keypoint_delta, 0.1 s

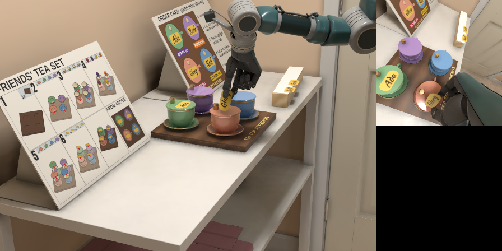R 99 516 1547, -36 91 -19, 48 36 80, 8, tips 15 30 124, 15 63 125, 7 43 74, -10 40 66, -21 39 59. Base. Camera 1433, -1 36 93, 100 2 0

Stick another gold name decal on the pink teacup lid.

R497506498507506508511505517t500500500i499501499m500500500r500500500l500500500 B500500500
